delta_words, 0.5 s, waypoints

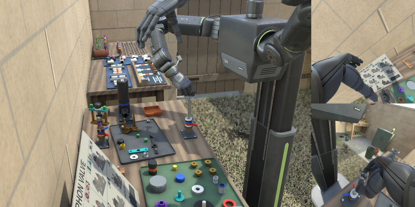R 137 473 1148, 33 92 20, 53 -1 -85, 7, tips 15 25 90, 15 52 92, 6 38 53, -9 36 47, -18 35 43. L 8 139 683, 0 100 0, 96 0 28, 81, tips 13 10 103, 18 -89 104, 3 -90 105, -11 -90 102, -24 -88 86. Base. Camera 1522, -1 40 91, 100 3 0

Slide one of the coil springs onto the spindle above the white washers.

R down 55 tipaway 0 close 7t500506498i501493497m500500500r500500500l500500500 B500500500
